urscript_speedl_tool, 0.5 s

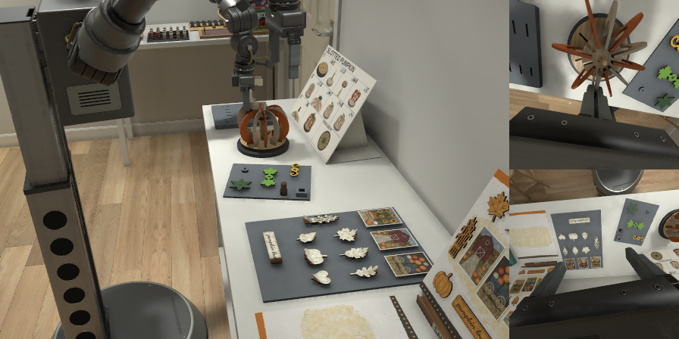R 55 341 1092, 0 100 0, -29 0 96, 110. L -43 635 1584, 0 100 0, 13 0 -99, 3. Base. Camera 783, -1 48 88, 100 2 0

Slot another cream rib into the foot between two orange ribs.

speedl(in_tool([0.000, 0.000, 0.000, 0.00, 0.00, 0.00]), a=5) # right
rq_move(0) # right
speedl(in_tool([0.001, 0.003, 0.020, 0.00, 0.00, 0.00]), a=5) # left
rq_move(255) # left
set_base([0.000, 0.000, 0.000])
